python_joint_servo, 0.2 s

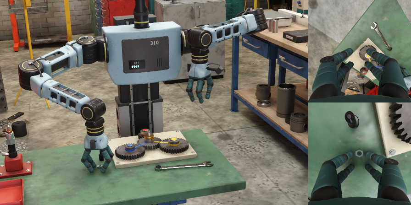R joints 77 61 -97 107 -102 74 160, 440 -260 15, 0 0 -100, 36 93 0, 25, tips 18 -21 131, 19 21 131, -19 21 131, -19 -21 131. L joints 120 44 -107 116 -69 85 20, 405 138 226, 0 0 -100, 68 -73 0, 29, tips 18 23 131, 19 -23 131, -19 -23 131, -19 23 131. Torso joints 714. Base. Camera 1954 -373 796, -92 20 -34, 23 97 -4
right.servo_j([1.349, 1.056, -1.700, 1.874, -1.778, 1.296, 2.791])
right.gripper.move(0.025)
right.move_thumb(0.018, -0.021, 0.131)
right.move_index(0.019, 0.021, 0.131)
right.move_middle(-0.019, 0.021, 0.131)
right.move_ring(-0.019, -0.021, 0.131)
left.servo_j([2.091, 0.774, -1.864, 2.020, -1.207, 1.492, 0.352])
left.gripper.move(0.029)
left.move_thumb(0.018, 0.023, 0.131)
left.move_index(0.019, -0.023, 0.131)
left.move_middle(-0.019, -0.023, 0.131)
left.move_ring(-0.019, 0.023, 0.131)
torso.move(0.714)
base.move(0.000, 0.000, 0.000)

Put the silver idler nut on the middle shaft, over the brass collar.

right.servo_j([1.349, 1.056, -1.700, 1.873, -1.778, 1.296, 2.790])
right.gripper.move(0.017)
right.move_thumb(0.018, -0.016, 0.131)
right.move_index(0.019, 0.017, 0.131)
right.move_middle(-0.019, 0.016, 0.131)
right.move_ring(-0.019, -0.016, 0.131)
left.move_middle(-0.019, -0.022, 0.131)
left.move_ring(-0.019, 0.022, 0.130)
